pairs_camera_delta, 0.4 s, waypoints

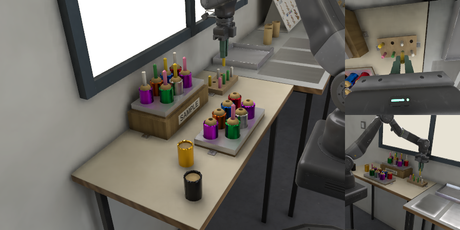R 210 -248 1338, 6 86 50, 52 -46 72, 11. Base. Camera 607, -7 -86 -50

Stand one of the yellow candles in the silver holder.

position x=+1 y=+59 z=-138 rotation rx=-0.2 ry=+0.0 rz=+0.0 grip=-4 | base forward=+0 left=+0 turn_left=+0.0
